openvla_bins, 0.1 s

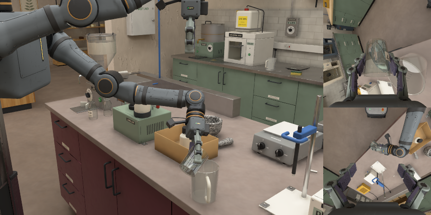R 84 -167 904, 1 95 31, 13 -31 94, 106. L 108 177 997, -5 88 -47, -15 46 87, 60. Camera 1550, -1 -95 -31

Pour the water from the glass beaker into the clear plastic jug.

128 128 128 128 128 128 255 132 127 126 117 113 131 125
